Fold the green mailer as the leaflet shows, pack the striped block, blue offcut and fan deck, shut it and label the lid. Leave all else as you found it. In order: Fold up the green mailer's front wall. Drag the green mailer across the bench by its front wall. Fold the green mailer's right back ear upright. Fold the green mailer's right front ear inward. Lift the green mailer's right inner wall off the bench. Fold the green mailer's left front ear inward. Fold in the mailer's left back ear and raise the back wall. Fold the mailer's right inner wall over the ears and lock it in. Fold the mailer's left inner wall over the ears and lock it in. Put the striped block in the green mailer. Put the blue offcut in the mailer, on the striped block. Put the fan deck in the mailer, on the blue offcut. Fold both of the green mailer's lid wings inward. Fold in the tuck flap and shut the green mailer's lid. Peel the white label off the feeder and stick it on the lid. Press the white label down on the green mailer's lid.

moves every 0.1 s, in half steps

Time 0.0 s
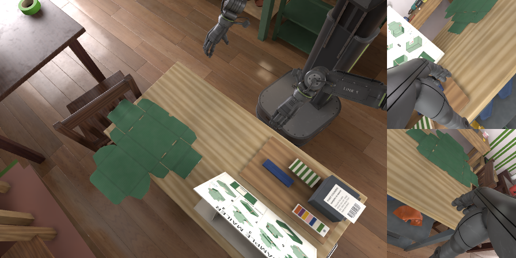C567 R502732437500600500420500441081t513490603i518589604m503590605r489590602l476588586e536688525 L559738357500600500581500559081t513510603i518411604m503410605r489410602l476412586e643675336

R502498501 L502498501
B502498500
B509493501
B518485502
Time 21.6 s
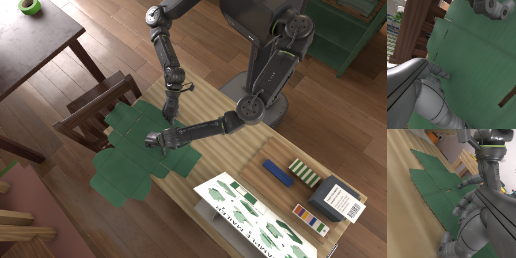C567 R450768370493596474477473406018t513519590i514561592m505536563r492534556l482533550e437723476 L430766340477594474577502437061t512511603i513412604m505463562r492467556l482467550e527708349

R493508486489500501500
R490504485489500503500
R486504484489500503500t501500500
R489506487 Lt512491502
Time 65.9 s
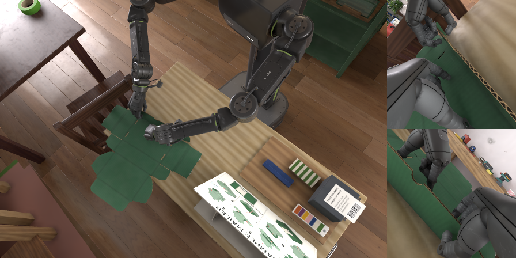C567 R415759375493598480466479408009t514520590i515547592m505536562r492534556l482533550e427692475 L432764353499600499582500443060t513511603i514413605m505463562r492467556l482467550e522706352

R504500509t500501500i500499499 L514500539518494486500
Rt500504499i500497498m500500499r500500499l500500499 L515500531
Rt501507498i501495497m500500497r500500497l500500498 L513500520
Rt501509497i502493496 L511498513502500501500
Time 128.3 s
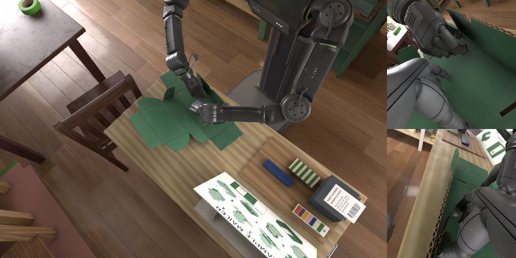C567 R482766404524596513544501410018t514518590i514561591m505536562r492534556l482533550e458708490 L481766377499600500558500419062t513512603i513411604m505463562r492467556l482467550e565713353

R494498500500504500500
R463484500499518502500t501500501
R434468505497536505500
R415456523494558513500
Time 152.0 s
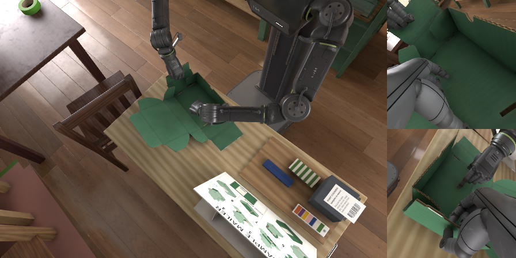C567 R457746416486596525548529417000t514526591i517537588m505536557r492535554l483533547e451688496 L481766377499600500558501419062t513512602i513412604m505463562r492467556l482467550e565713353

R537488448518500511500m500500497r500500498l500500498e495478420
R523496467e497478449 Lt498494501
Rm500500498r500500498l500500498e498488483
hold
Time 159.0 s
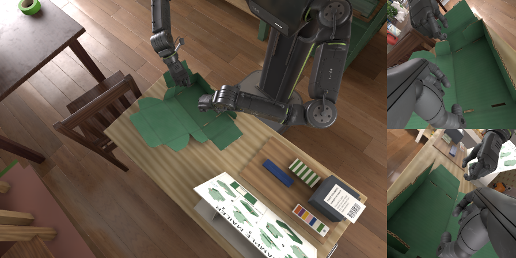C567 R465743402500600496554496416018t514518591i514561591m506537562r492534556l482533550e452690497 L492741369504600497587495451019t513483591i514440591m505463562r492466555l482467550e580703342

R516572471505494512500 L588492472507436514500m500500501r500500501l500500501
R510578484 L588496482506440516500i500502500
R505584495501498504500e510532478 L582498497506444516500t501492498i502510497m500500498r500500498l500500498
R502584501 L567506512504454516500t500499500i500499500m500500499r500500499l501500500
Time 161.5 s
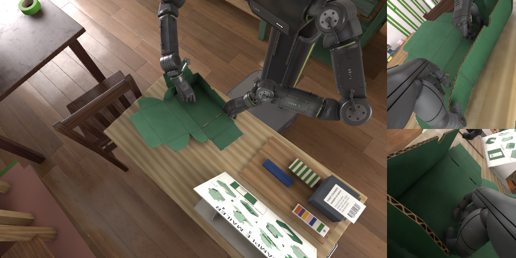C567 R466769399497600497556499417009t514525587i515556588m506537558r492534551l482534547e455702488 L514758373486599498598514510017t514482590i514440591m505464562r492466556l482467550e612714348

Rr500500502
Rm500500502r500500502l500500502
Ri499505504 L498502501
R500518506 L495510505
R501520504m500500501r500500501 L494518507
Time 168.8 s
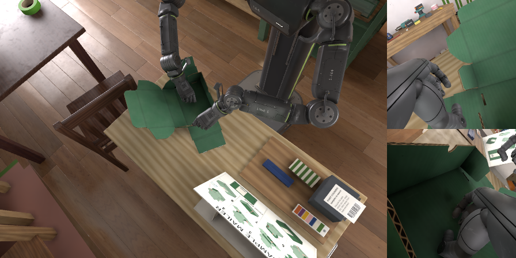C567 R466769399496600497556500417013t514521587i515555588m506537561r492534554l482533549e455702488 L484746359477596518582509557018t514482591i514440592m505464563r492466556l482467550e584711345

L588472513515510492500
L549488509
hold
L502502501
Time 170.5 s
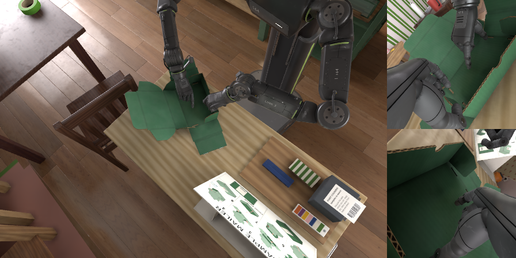C567 R463763397484598492545500411063t513489603i513592602m506537562r492533555l482533550e454698491 L496746376493600501600507498018t514482591i514439591m505464563r492466556l482467550e590704341

R484494483490524520500 L505532503500504500500
R486494484493518517500 L506544500
R485496486494514513500 L506550500
R485498488 L506548500
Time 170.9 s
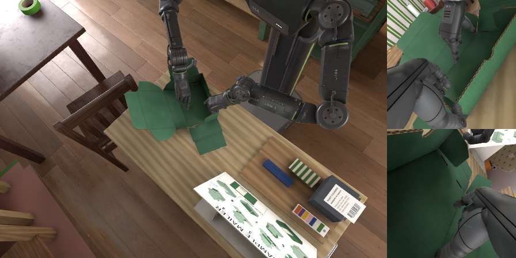C567 R460762394473596491534500406061t513489603i513589604m506537562r492533555l482533550e454700490 L497753376493600501600507496018t514482591i514439591m505464563r492466556l482467550e591707342

R486504490 L507538498
R483508493 L509524496
R483512495499500502500 L510512494
R486510498 L512504495
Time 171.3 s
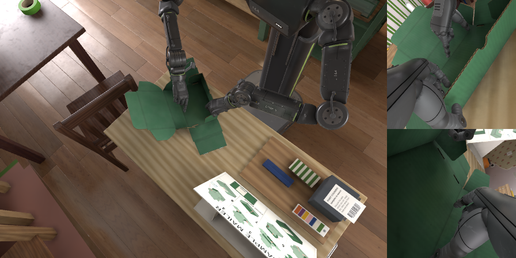C567 R457764392472595491532500405061t513489603i513589604m506537562r492533555l482533550e455700489 L498758375493600501600507496018t514482591i514439591m505464563r492466556l482467550e592708343

R490510499 L514500495
R499506498500498500500 L516500496
R503502495500496500500 L518500496
R511500490500492500500 L521500497
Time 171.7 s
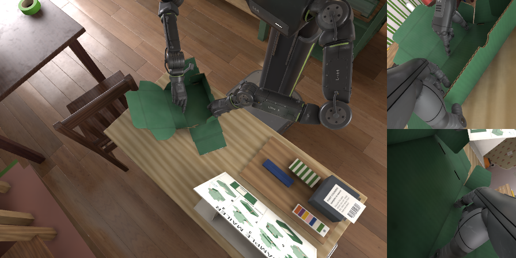C567 R456765392471595491533500406061t513489603i513589604m506537562r492533555l482533550e455700488 L499758374493600501600507496018t514482591i514439591m505464563r492466556l482467550e595708342

R515500483500488500500 L527500499
R521500477500484500500 L533502501e526488495
R526498472500480500500 L537502502500500500500m500499499
R531498469498478499500t500501500 L539500502
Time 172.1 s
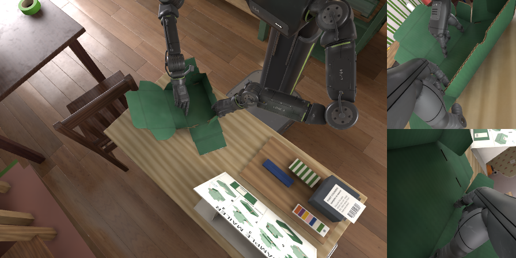C567 R459765388472595488541501409061t513489603i513589604m506537562r492533555l482533550e455700484 L505758374493600501600507496018t514482591i514439592m505463562r492466556l482467550e599706342

R531498469498476499500 L541500503
R532498467498476499500 L541500503
R531498469500476500500 L541500503m500501501
R531498471500478500500 L537500502
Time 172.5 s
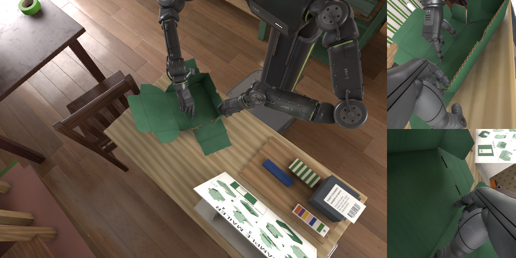C567 R464765382475595484554500416061t513490603i513589604m506537562r492533555l482533550e455700478 L511758374493600501600507496019t514482591i514439592m505463562r492466556l482467550e605704341

R528500474500480500500e505496466 L532500502
R522500479500484500500 L526500503
R519498484500488500500 L520500503
R513498491500492500500 Li500502500
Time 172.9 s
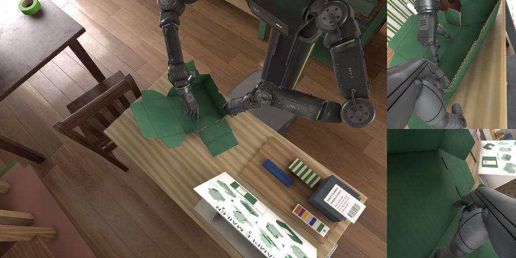C567 R468765378476595482562500422061t513490603i513589604m506537562r492533555l482533550e456699473 L516758374493600501600507496019t514483591i514438592m505464563r492466556l482467550e610703342

R509498496498494499500 L506498502
R513494506 L497492503
R519488515500500500500 L489482503
R528488526503512495500 L486464505
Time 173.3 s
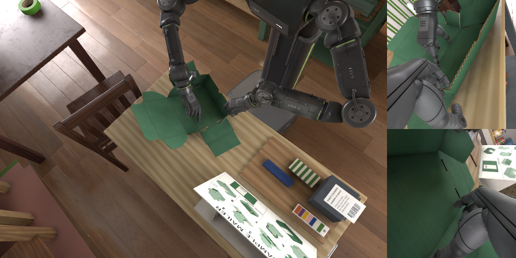C567 R470764378477595481564500423061t513490603i513589604m506537562r492533555l482533550e456699473 L516757374493600501600507496018t514483591i514440592m505464563r492466556l482467550e610703341

R532492534509526488500 L489448503i500499500
R535496540514546477500 L493442502
R536498543518556470500 L496446499
R529498537515556469500 L493462488503492497500
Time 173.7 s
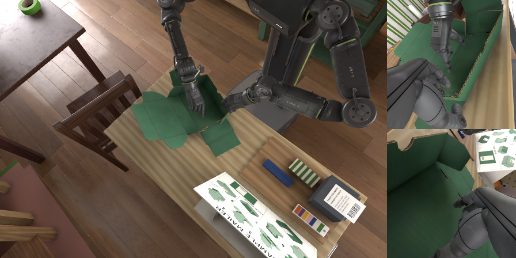C567 R476763384484598492546500411061t513490603i513589604m506537562r492533555l482533550e456700478 L514748374493600501600507496018t514482591i514439592m505464563r492466556l482467550e608700340

R523500531511546474500 L485476469508484494500
R512506518506530485500 L474488441515468490500
R506514510 L463494414523454485500
R503524503 L454494386529436483500e463490492
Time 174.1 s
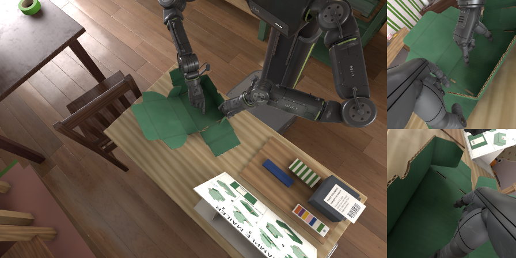C567 R479764388495600499526500403061t513490603i513589604m506537562r492533555l482533550e456703481 L511745366498600508599501512018t514482591i514439592m505464563r492466556l482467550e605698339

R503532503 L448494376533430484500e456492492
R501526502 L463494405525446490500
R501522504500500500500 L480496451514470495500
Rt501501501
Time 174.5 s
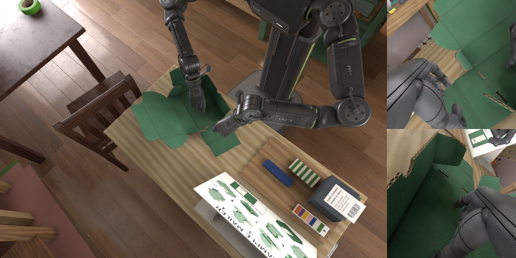C567 R479766388495600499525500403062t512489602i512589604m506537562r492533555l482533550e457704480 L504744351500597523591490541018t514482591i514439592m505464563r492466556l482467550e600697338

L497500497
Ri502500501
Ri503500501
Rt503502501
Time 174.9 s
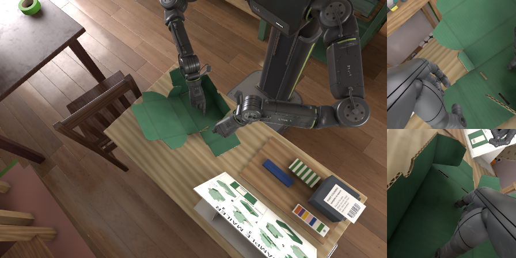C567 R480766388495600498525500403062t511488603i511589604m506537562r492533555l482533550e457704481 L504744350500597523590490543018t514482591i514439592m505464563r492466556l482467550e599697338

L497500510495514503500
Rt503503501i503500501 L495500528483540508500
L493500542476560514500
L494502546474566518500
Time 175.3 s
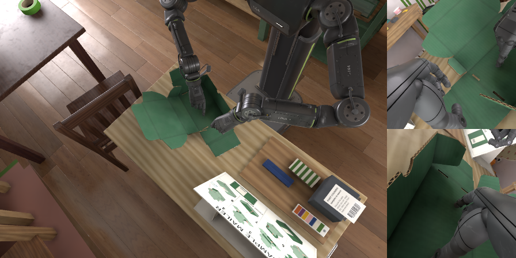C567 R479766388495600498525500403062t512488603i512590603m506537562r492533555l482533550e457704481 L503744354499599514598498522018t514482591i514439592m505464563r492466556l482467550e600697338

Ri503499501 L495506542478560519500
Rt503504501 L496510536483552518500
L498514531488542515500
L498516522493530512500
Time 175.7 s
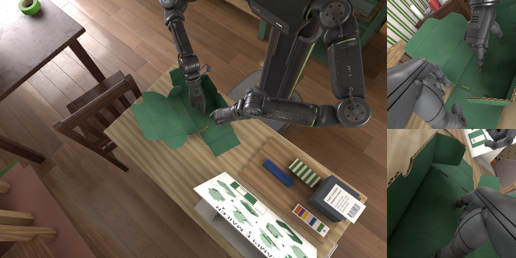C567 R479766388495600499525500403062t512488603i512590603m506537562r492533555l482533550e457704480 L502746360492600505599509492018t514482591i514439592m505464563r492466556l482467550e601698338

Rt503505501i503498501 L498528514496520507500
L498542508
Rt503506501 L499552504
Rt504506501 L498556501501502498500
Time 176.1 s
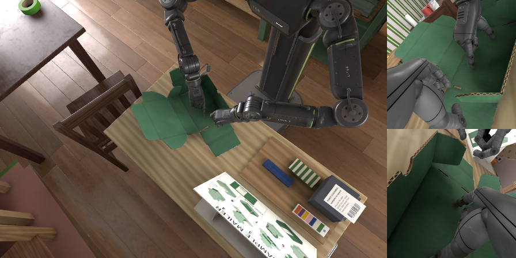C567 R479766388495600499525501403062t512489603i513591603m506537562r492533555l482533550e457704480 L502752361490599505598511485018t514482591i514439592m505464563r492466556l482467550e601700339

L487544509503506497500
Rt503505501i503496502 L468524518503512495500e454506500
Rt503504501 L454508531506516493500
Ri503495502 L454500541506514493500
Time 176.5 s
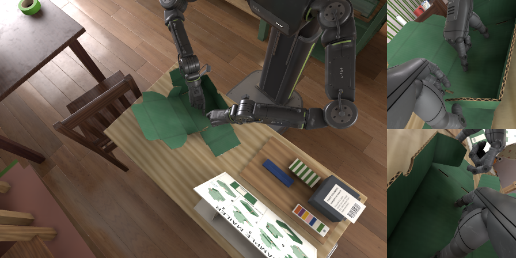C567 R479766388495600499525501403063t513488602i513590603m506537562r492533555l482533550e457704480 L497758365494599508597508479018t514482591i514439592m505464563r492466556l482467550e595702340

L466502543505512495500
L479504538503508497500
Rt503505501i503495502 L489504526
hold
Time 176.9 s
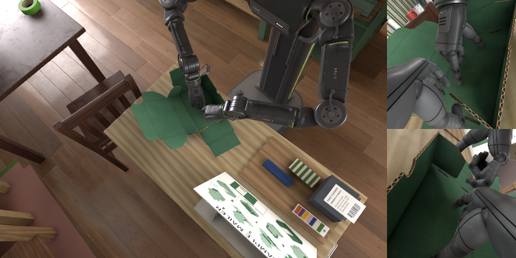C567 R479766388495600499525500403063t513488602i513590603m506537562r492533555l482533550e457704480 L493758371496599510596506474018t514483591i514439592m505464563r492466556l482467550e588704341

L503496497
Rt503505501i503494502 L508488477499496502500
L519482461497492503500
L532482451495488505500
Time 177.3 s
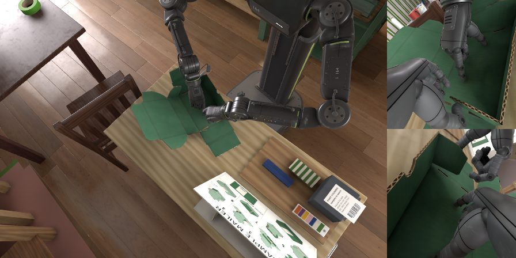C567 R479766388495600499525500403063t513488602i513591603m506537562r492533555l482533550e457704480 L495756367495599509597507477018t514483591i514439592m505464563r492466556l482467550e590703340

Ri503493503 L543484439498482499500
L543486423503478488500
L532484413511470476500
Ri502493502 L511482414517466467500
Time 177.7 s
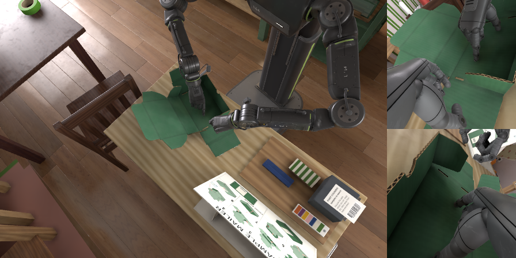C567 R479766388495600499525500403063t513488602i513590604m506537562r492533555l482533550e457704480 L501754356499600509599503488018t514483591i514439592m505464563r492466556l482467550e597699338

Ri502493502 L479488424519460468500
L445498442519456476500
Ri502492503 L419518455517450484500
L400534465513446491500e399518521
